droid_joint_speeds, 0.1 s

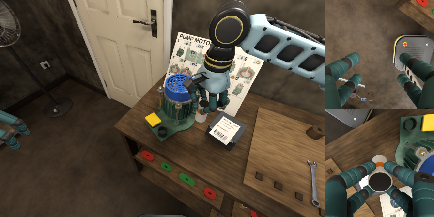R joints 98 39 -79 107 102 -104 37, 422 -118 242, -1 -1 -100, 83 56 -1, 10, tips 19 -13 130, 19 14 130, -19 13 130, -19 -12 130. L joints 128 102 -101 128 -79 115 -60, 303 400 241, 0 0 -100, 0 -100 0, 56, tips 19 36 131, 19 -36 131, -19 -37 131, -19 36 131. Torso joints 621. Base. Head 1 49. Camera 131 2 558, 66 1 -75, 2 -100 0

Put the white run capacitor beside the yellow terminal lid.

[0.07, -0.66, -0.12, -0.60, -0.09, 0.12, 0.01, 1.00, 0.000, 0.000, 0.000, 0.000, 0.000, 0.000, 0.000, 0.000, 0.000, 0.000, 0.000, 0.000, 0.00, 0.00, 0.00, 0.00, 0.00, 0.00, 0.00, 0.50, 0.000, 0.000, 0.000, 0.000, 0.000, 0.000, 0.000, 0.000, 0.000, 0.000, 0.000, 0.000, 0.001, 0.000, 0.000, 0.00, 0.00, 0.00]
